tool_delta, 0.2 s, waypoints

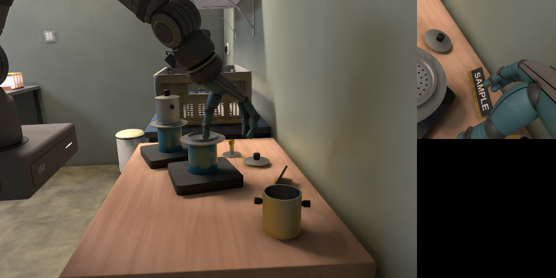R 30 157 601, -9 100 0, 95 9 30, 70, tips 12 -1 105, 18 79 106, 3 83 105. Base. Camera 282, -1 27 96, 100 3 0

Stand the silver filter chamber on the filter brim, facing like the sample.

R432513504496498483501t500499500i500501500m500499500 B500500500
